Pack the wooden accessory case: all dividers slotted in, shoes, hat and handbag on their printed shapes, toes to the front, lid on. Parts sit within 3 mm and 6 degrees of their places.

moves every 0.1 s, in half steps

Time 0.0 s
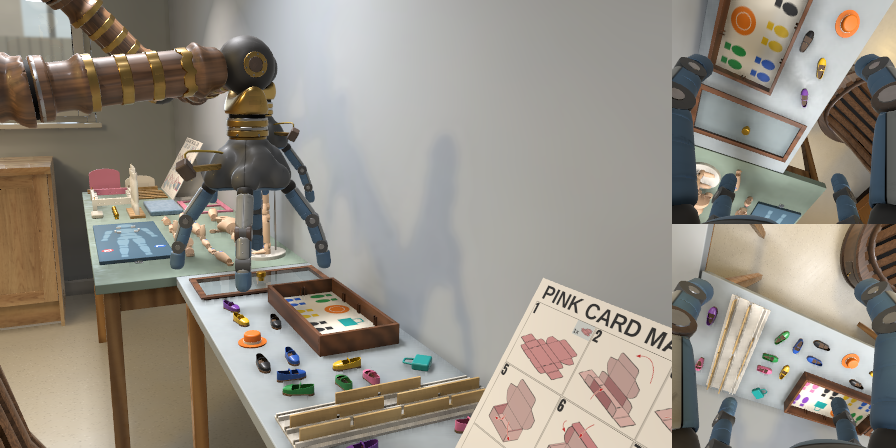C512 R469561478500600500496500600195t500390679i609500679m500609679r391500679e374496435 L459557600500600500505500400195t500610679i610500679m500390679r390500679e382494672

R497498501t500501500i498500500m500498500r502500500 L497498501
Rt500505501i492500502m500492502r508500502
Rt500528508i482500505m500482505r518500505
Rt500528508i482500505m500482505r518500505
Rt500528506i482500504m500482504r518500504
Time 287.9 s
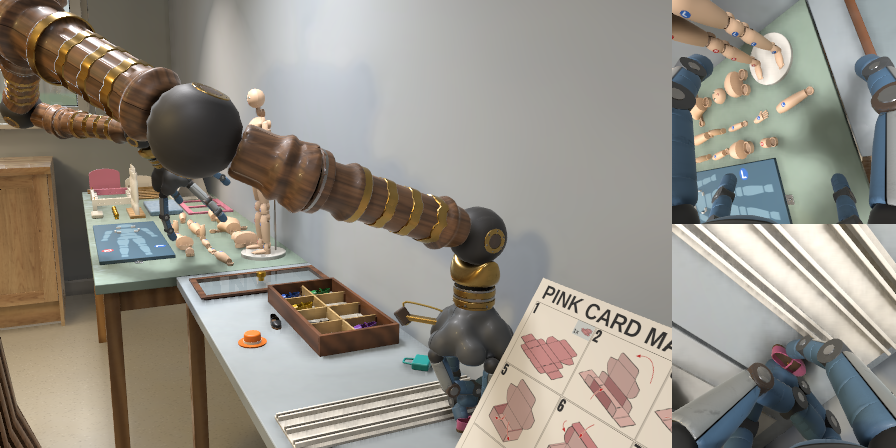C512 R551619465500600500595500531000t500534614i517500680m500492639r483500680e460510432 L404579683538578550570510430195t500610679i610500679m500390679r390500679e282511689

Rt500500507i492500499r507500499
Ri490500497r509500498
Rr510500496
hold
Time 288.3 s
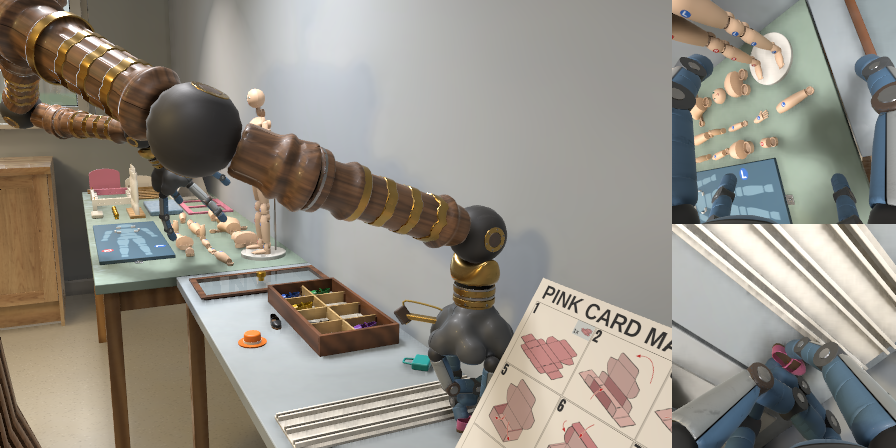C512 R551619465500600500595500531000t500535614i516500682m500492639r484500682e460510432 L404579683538578550570510430195t500610679i610500679m500390679r390500679e282511689

hold
hold
R498498499
R497494501
R495482504500506500500e500490496
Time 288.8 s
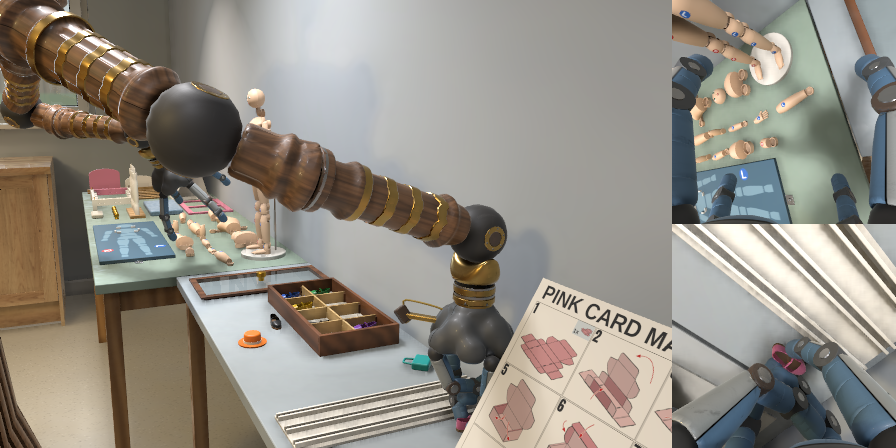C512 R551618465500600500595500530000t500535615i516500682m500492639r484500682e460510432 L404579683538578550570510430195t500610679i610500679m500390679r390500679e282511689

R491472507501514498500e501482487
R484468518501526498500
R474474531500542500500
R468484541500558500500
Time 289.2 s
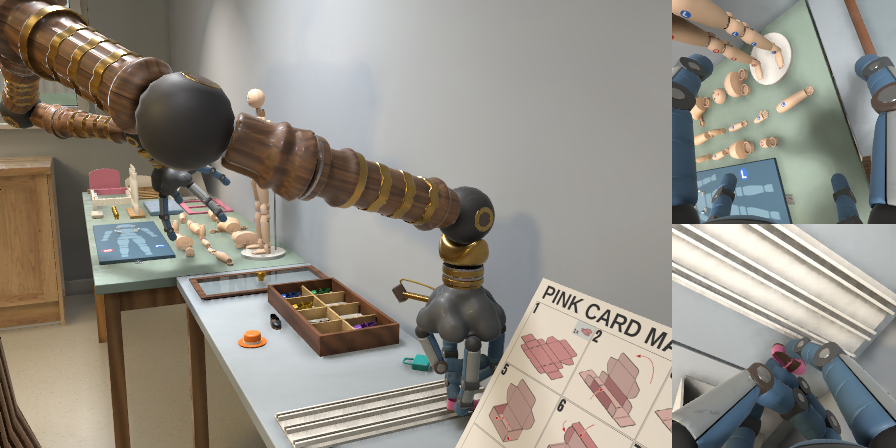C512 R548613469501600500599499511000t500535614i516500682m500492639r484500682e458507428 L404579683538578550570510430195t500610679i610500679m500390679r390500679e282511689

R465494551502570501500e493514500
R463498554502574501500e495516504
R461498553500574500500e492520505
R458498554500574500500e491526507
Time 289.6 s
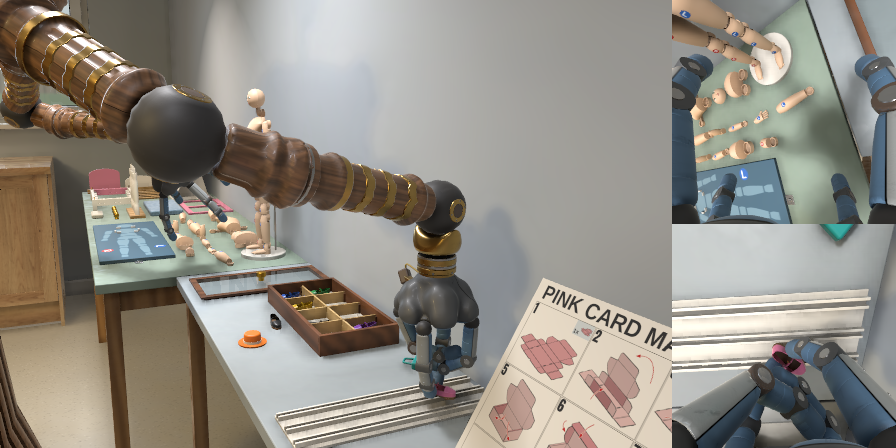C512 R540612481501600500590499457000t500535615i516500682m500492639r484500682e456511427 L404579683538578550570510430195t500610679i610500679m500390679r390500679e282511689

R458498554502576501500e490528508
R460498555502578501500e492532514
R460500555500578500500e491534518
R459500557500576500500e490536520
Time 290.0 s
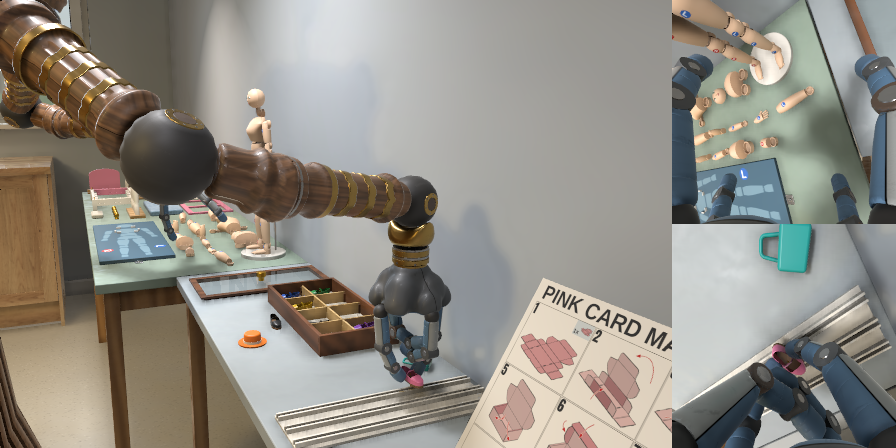C512 R532612493501600500551500414000t500535614i516500682m500492639r484500682e453518429 L404579683538578550570510430195t500610679i610500679m500390679r390500679e282511689

R459500557502576501500e489538522
R461502553500574500500e488540523
R465506547500568500500e489538526
R471514536500552500500e490534524
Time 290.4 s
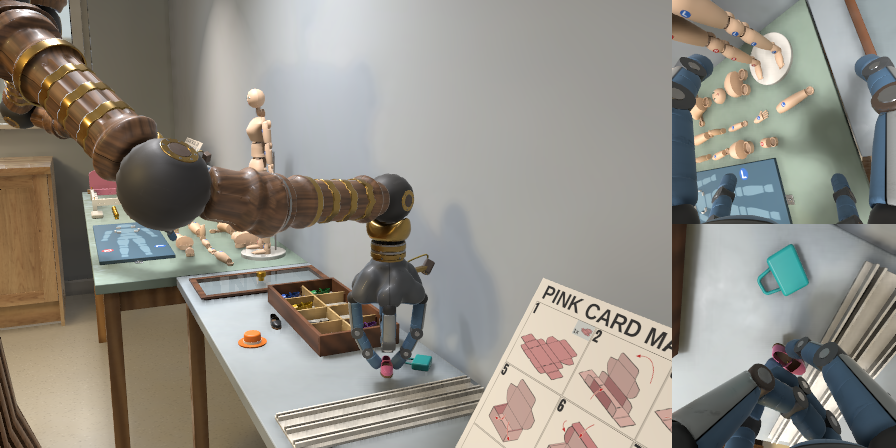C512 R523613505500600500498500400000t500535615i516500682m500493639r484500682e450526433 L404579683538578550570510430195t500610679i610500679m500390679r390500679e282511689

R480520525500538500500e491528523
R487522513500522500500e494520517
R492520505e498512511
R497514501e500506507
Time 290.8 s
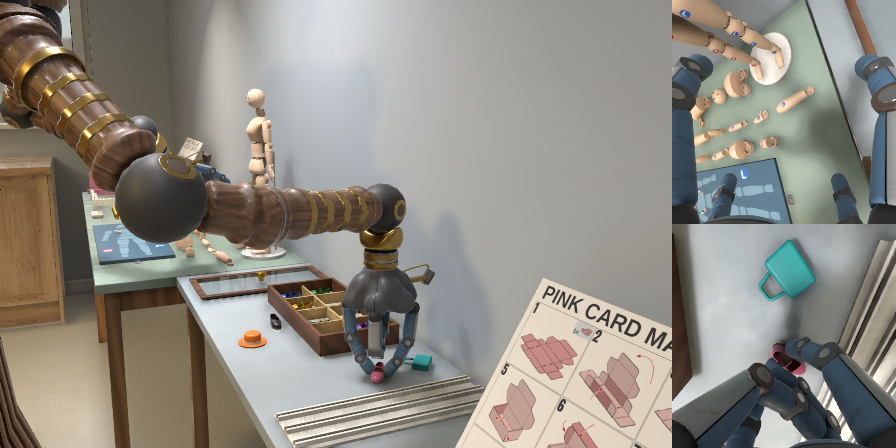C512 R520618509500600499479499402000t500535614i516500682m500492639r484500682e448531436 L404579683538578549570510430195t500610679i610500679m500390679r390500679e282511689

R498506499
R498502499
R498500499
hold
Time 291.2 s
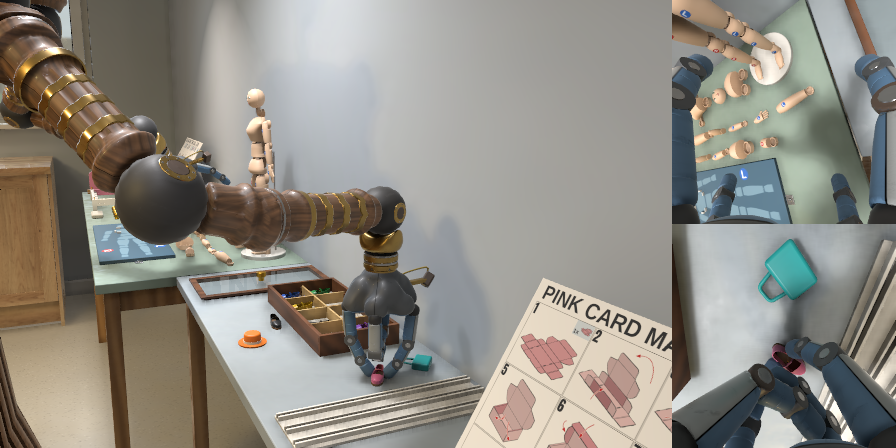C512 R521619509500600500480500402000t500535615i516500682m500493639r484500682e448531436 L404579683538578550570510430195t500610679i610500679m500390679r390500679e282511689

hold
R498498499500502500500t500499506i507500501r497500501
Rr494500501
Rt500499507i507500501r493500501
Ri508500500r494500500
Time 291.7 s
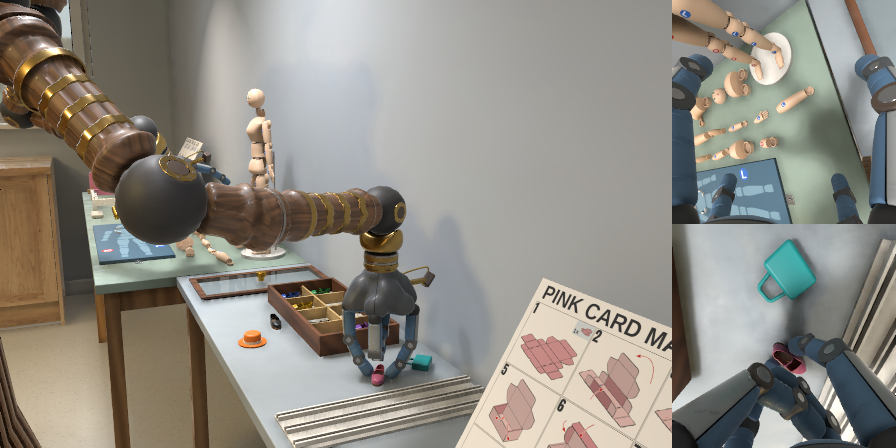C512 R521619509500600500479500402000t500535614i522500683m500492639r480500683e448531437 L404579683538578550570510430195t500610679i610500679m500390679r390500679e282511689

Ri508500500
Ri503500499r498500499
Ri498500497r499500498
Rt500499506i495500497r500500498
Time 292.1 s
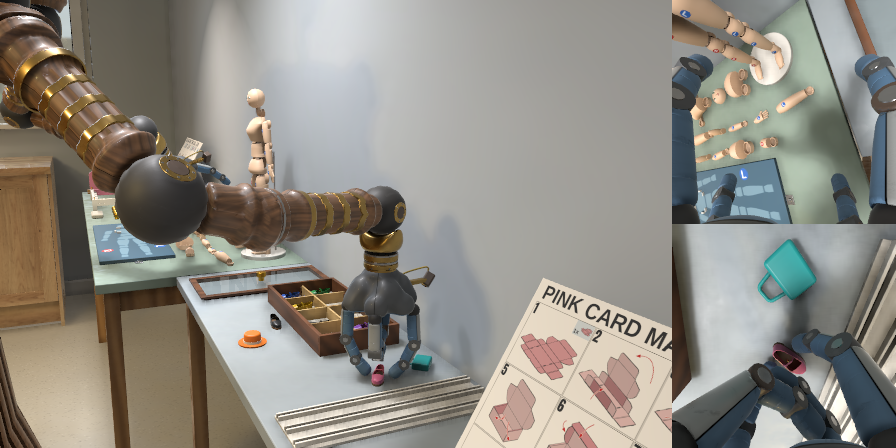C512 R521619509500600500479500402000t500535615i526500682m500492639r476500681e448531437 L404579683538578550570510430195t500610679i610500679m500390679r390500679e282511689

Rt500499505i496500497r501500497
hold
Rt500500506r501500499
Rt500500507
hold
R498496499
R498492499
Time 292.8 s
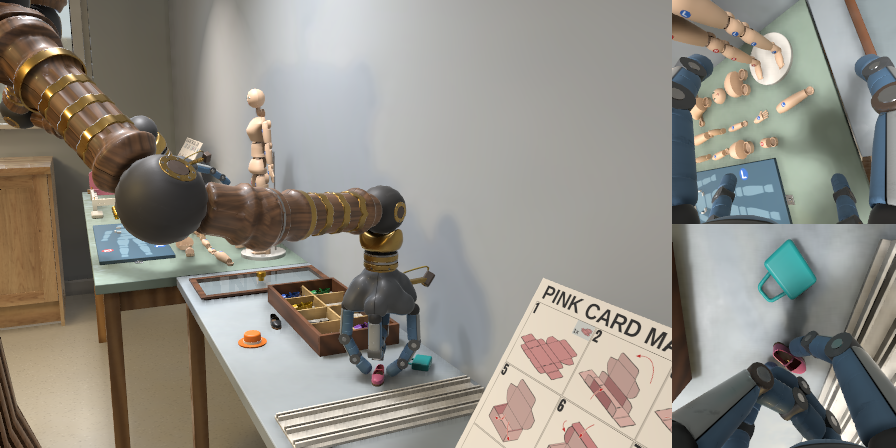C512 R520618509500600500479500402000t500535615i522500679m500492639r478500679e448531437 L404579683538578550570510430195t500610679i610500679m500390679r390500679e282511689

R498482499
R498472499t500499505
R499464497502496501500
R499458497502488501500e510478487
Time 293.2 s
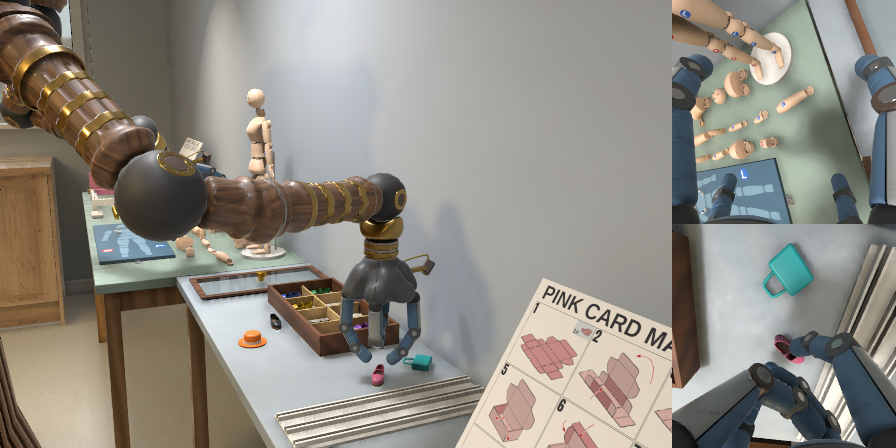C512 R520612509500600500481500402000t500535614i522500679m500492639r478500679e448530435 L404579683538578550570510430195t500610679i610500679m500390679r390500679e282511689

R499460497503476499500t500499506e514472485
R499468497504462498500t500500507e511474486
R498480499505446499500e509474485
R498492499505434499500e508474486
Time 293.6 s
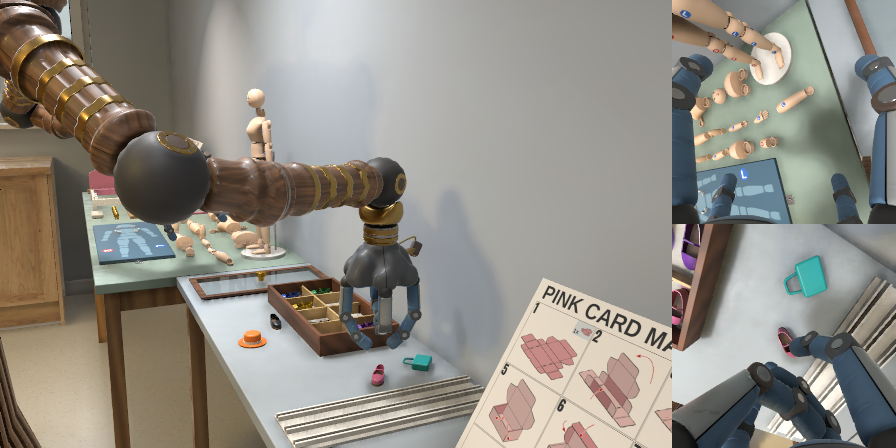C512 R520606509501600503509503400000t500535614i522500679m500492639r478500679e450524431 L404579683538578550570510430195t500610679i610500679m500390679r390500679e282511689

R501496498507430497500e507476485
R498496499508428495500
R498496499507426492500t500499506e505478484
R499498497507426492500t500499505
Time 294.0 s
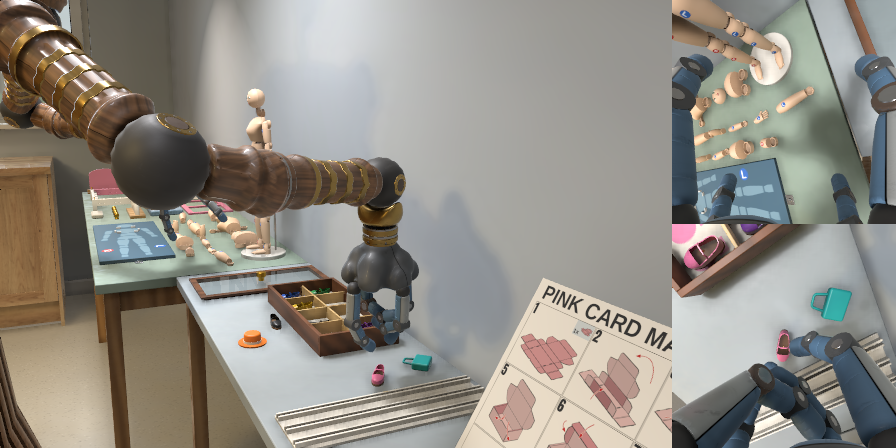C512 R521606510502600508560505420000t500535615i522500679m500492639r478500679e451519427 L404579683538578550570510430195t500610679i610500679m500390679r390500679e282511689

R499498497507426492500
R498498499505426491500t500499506e506478490
R498498499505428491500t500500507
R501496498506428490500e506478490
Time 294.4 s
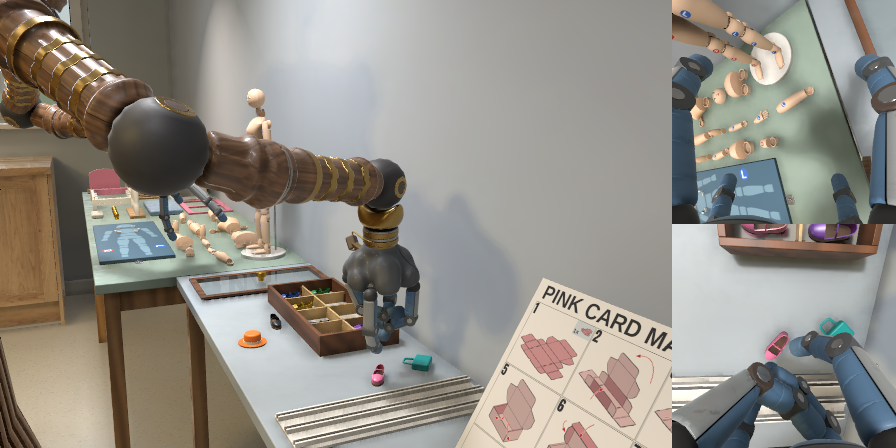C512 R521606510502599513594502465000t500535614i522500679m500492639r478500679e451514424 L404579683538578550570510430195t500610679i610500679m500390679r390500679e282511689

R498498499506426487500
R498496499506426487500
R498498499506428487500e503480490
R498498499505428484500t500499506
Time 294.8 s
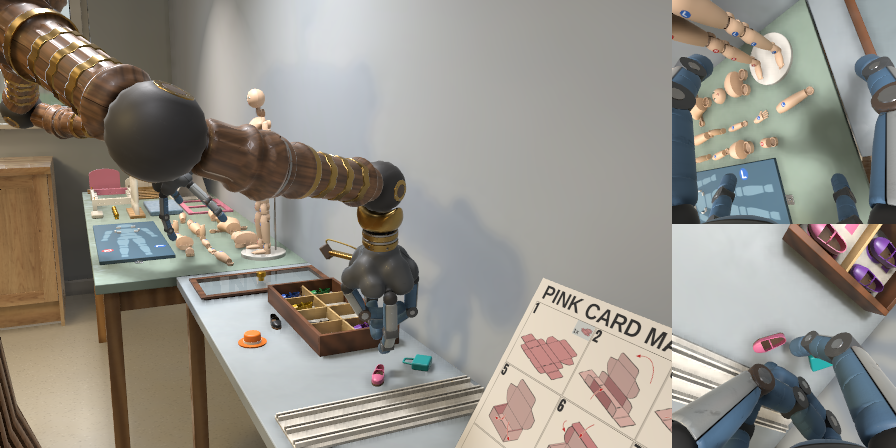C512 R521606510503598519598493521000t500535615i522500679m500493639r478500679e452510421 L404579683538578550570510430195t500610679i610500679m500390679r390500679e282511689

R499496497505428484500t500499505
R498496499505428484500
R498498499504428481500t500499506e501486494
R498498499504430481500t500500507
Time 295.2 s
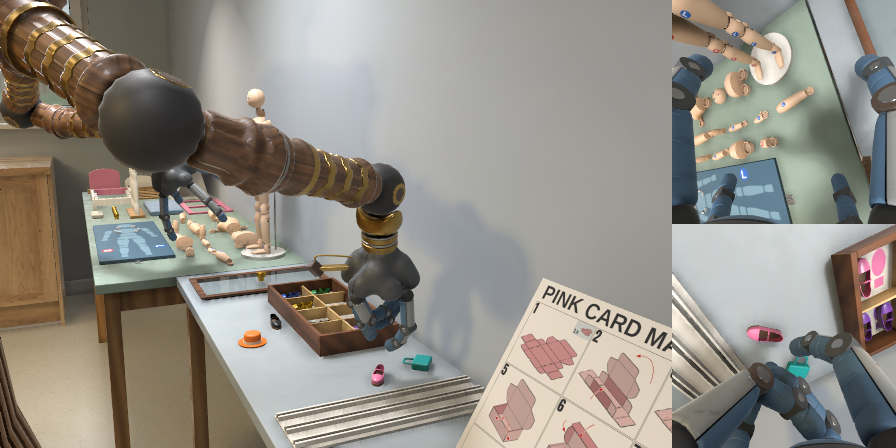C512 R521605510504597524565479573000t500535614i522500679m500492639r478500679e451507419 L404579683538578550570510430195t500610679i610500679m500390679r390500679e282511689

R498500499504434481500
R499504502503438483500e503496499
R501508503504452486500
R501512503502466489500
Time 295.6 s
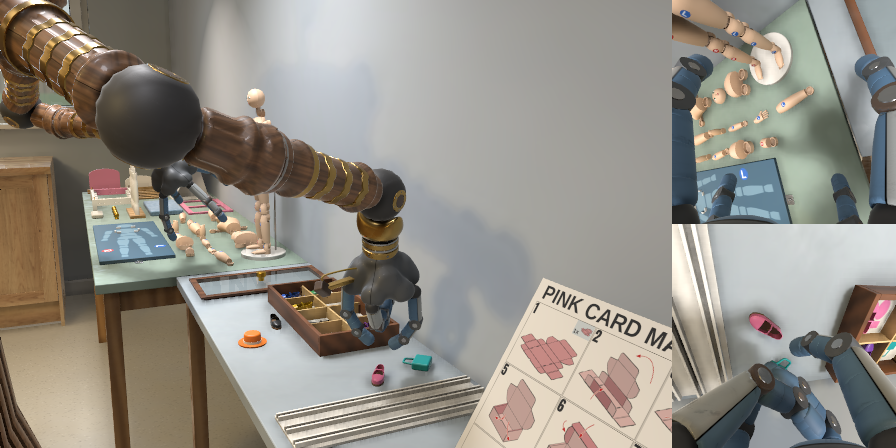C512 R521606511504596528530472591000t500535615i522500679m500493639r478500679e451506418 L404579683538578550570510430195t500610679i610500679m500390679r390500679e282511689

R498512503501482494500t500499506
R496510502501494498500t500499505
hold
Rt500499506
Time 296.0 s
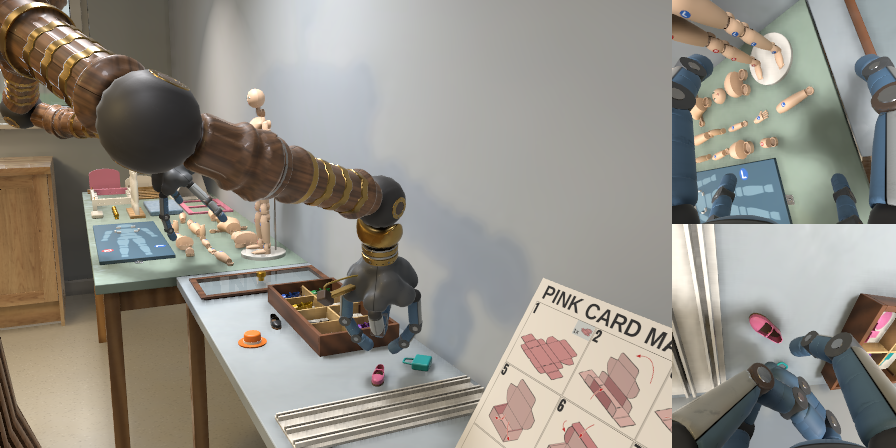C512 R521609511504596529521471593000t500535614i522500679m500492639r478500679e451507418 L404579683538578550570510430195t500610679i610500679m500390679r390500679e282511689

Rt500500507
R500498500
Ri497500500r502500500
hold
Ri498500500r502500500
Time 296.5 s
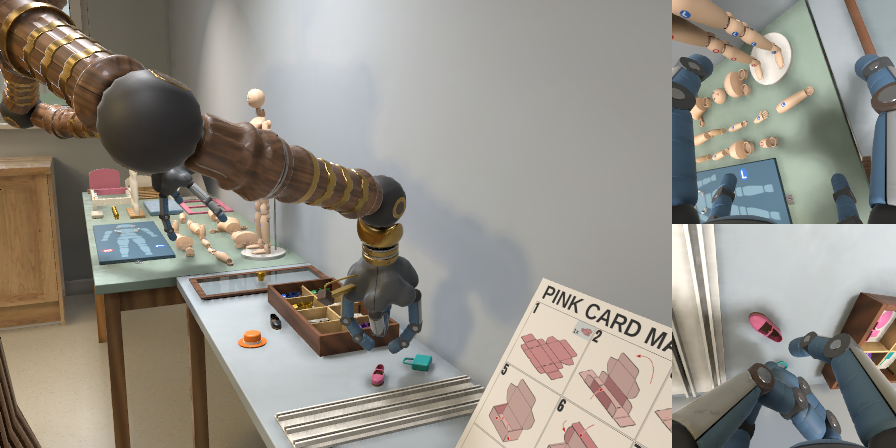C512 R521609511504596529521471593000t500535615i521500679m500493639r479500679e451507418 L404579683538578550570510430195t500610679i610500679m500390679r390500679e282511689

Rt500499506
Rt500499505
hold
Rt500499506
Rt500500507
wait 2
R496506495
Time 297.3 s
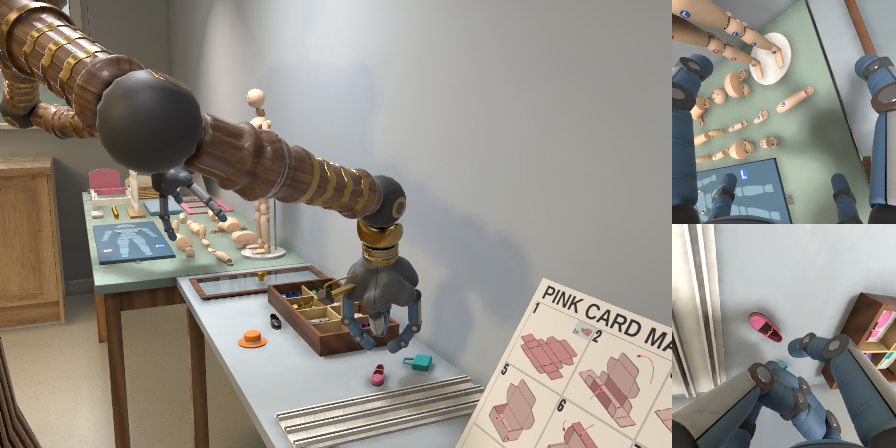C512 R521609511504596529521471593000t500535614i520500679m500492639r480500679e451507418 L404579683538578550570510430195t500610679i610500679m500390679r390500679e282511689

R496516491
R496524488500502500500t500499506e496506500
R496528488t500499505
R497526493
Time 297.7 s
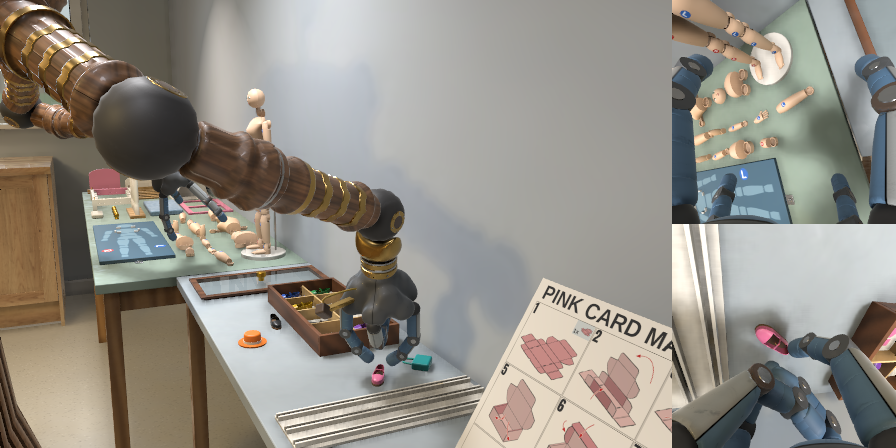C512 R521614509504596529522471593000t500535614i520500679m500492639r480500679e450509418 L404579683538578550570510430195t500610679i610500679m500390679r390500679e282511689

R497520501t500499506
R497514505t500499507
R500510504t500500507
hold
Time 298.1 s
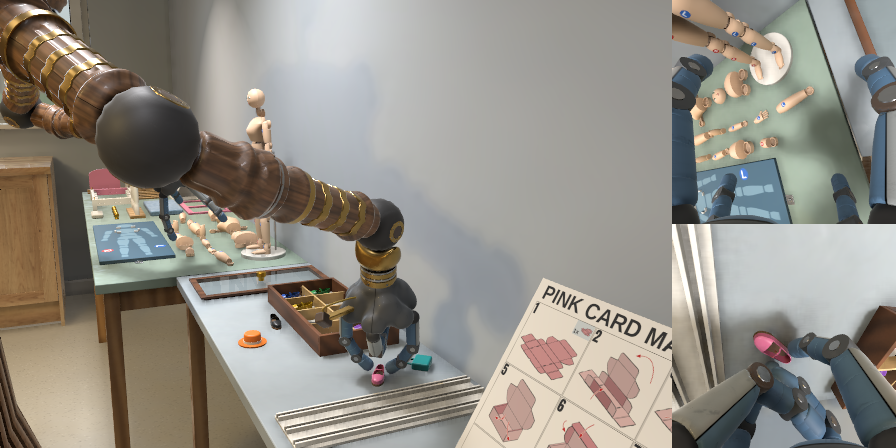C512 R521618510504596529522471593000t500535614i520500679m500492639r480500679e450512420 L404579683538578550570510430195t500610679i610500679m500390679r390500679e282511689

hold
hold
Rt500499506
Rt500499505i493500499r507500499
Ri484500491r516500491
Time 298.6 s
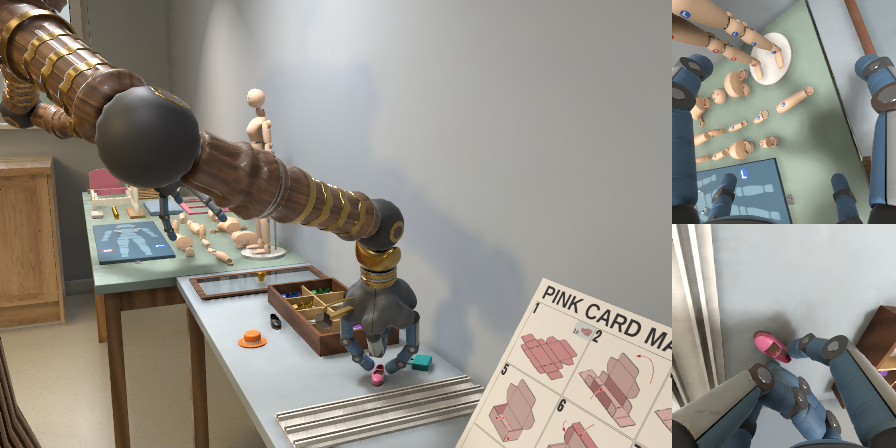C512 R521618510504596529522471593000t500535614i519500679m500492639r481500679e450512420 L404579683538578550570510430195t500610679i610500679m500390679r390500679e282511689

Rt500499506i484500491r516500491
Rt500500507i485500491r515500491
Ri485500490r515500490
hold
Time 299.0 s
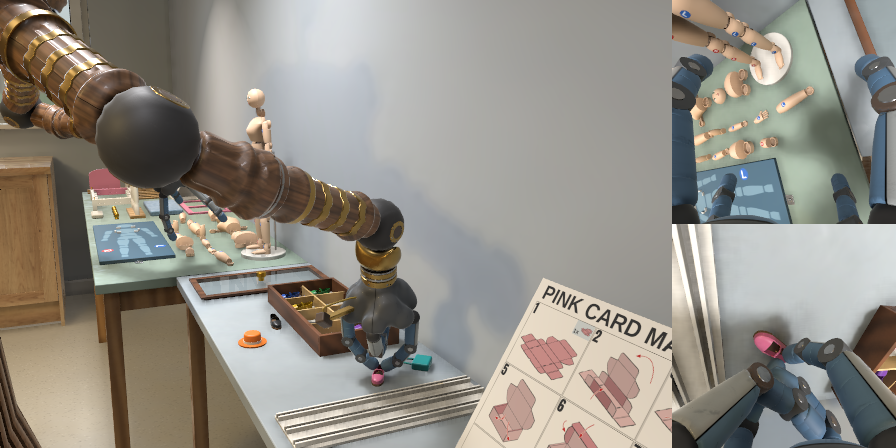C512 R521618510504596529522471593000t500535614i511500675m500492639r489500675e450512420 L404579683538578550570510430195t500610679i610500679m500390679r390500679e282511689

hold
hold
Rt500499506
Rt500499505
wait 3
R498496499
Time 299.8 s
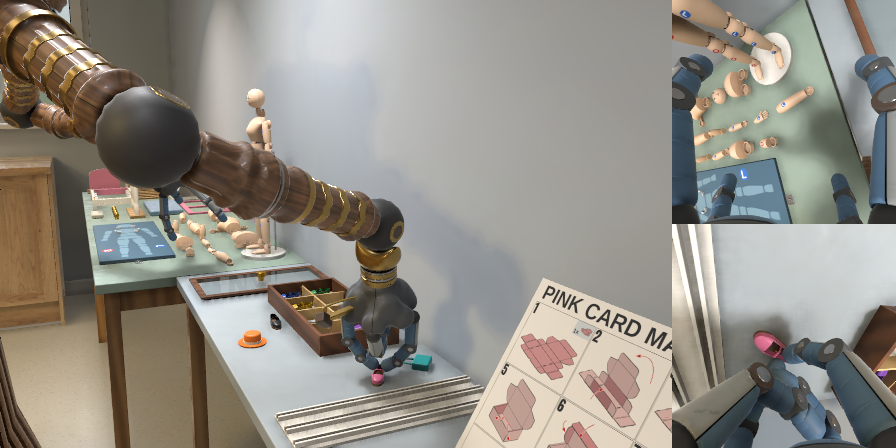C512 R521618510504596529522471593000t500535614i511500675m500492639r489500675e450512420 L404579683538578550570510430195t500610679i610500679m500390679r390500679e282511689

R498492499
R497482498
R496472500500502500500
R490464513500508500500
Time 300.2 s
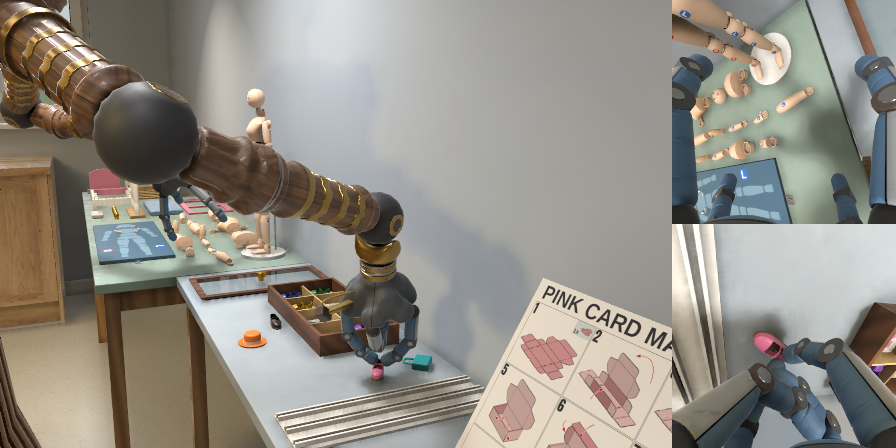C512 R521614510505596529523471593000t500534614i511500675m500492639r489500675e450510419 L404579683538578550570510430195t500610679i610500679m500390679r390500679e282511689

R480460530500516500500
R471462552501532503500e509494505
R462470571503546507500e510508518
R459480580505554508500
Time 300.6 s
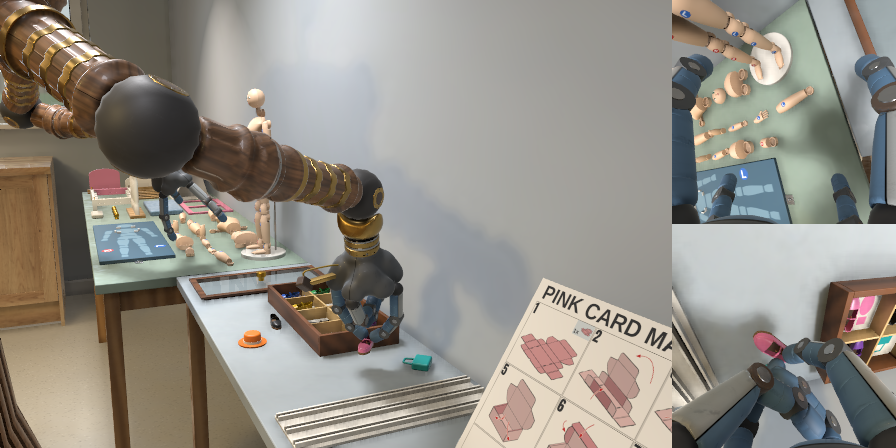C512 R515606521509596528544471585000t500535614i511500675m500492639r489500675e451509419 L404579683538578550571510430195t500610679i610500679m500390679r390500679e282511689

R460488578505560508500
R459492580506562506500
R453492586508562507500
R457494579509556505500e495560551
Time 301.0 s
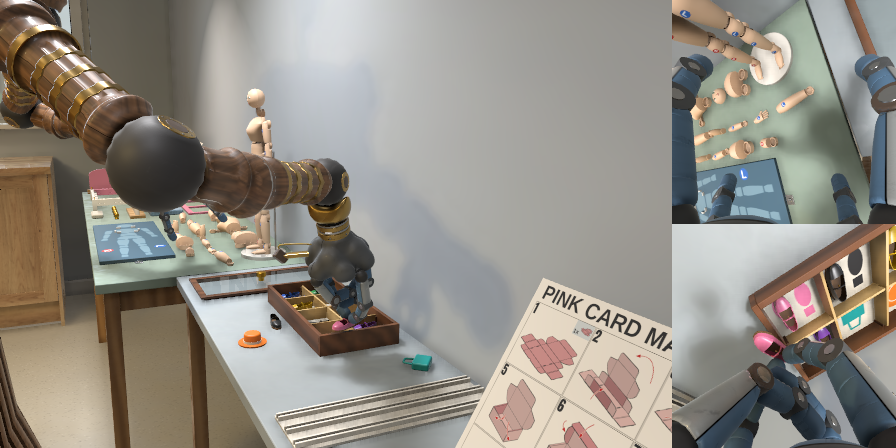C512 R508605536516595526575471559000t500535614i511500675m500492639r489500675e449522428 L404579683538578550570510430195t500610679i610500679m500390679r390500679e282511689

R466500564505542503500e496548545
R477504542504526500500e495534535
R487506522503512499500
R493506508
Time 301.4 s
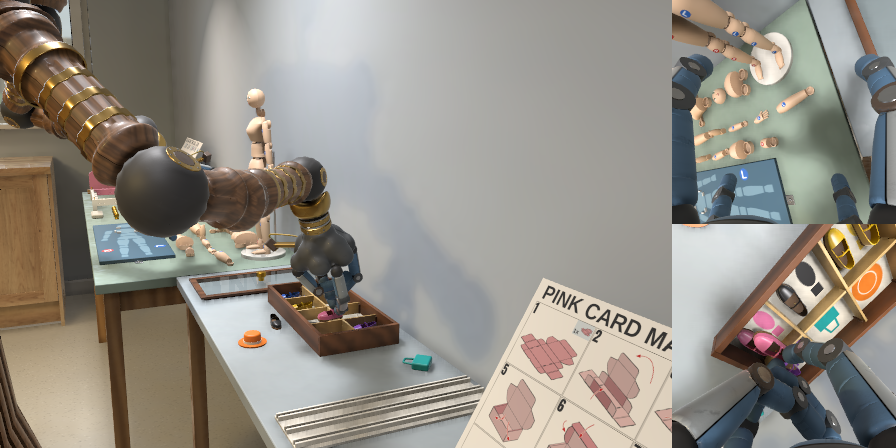C512 R501605549521595525589471535000t500535614i511500675m500492639r489500675e449529435 L404579683538578549570510430195t500610679i610500679m500390679r390500679e282511689

R497502501502500501500
hold
hold
hold
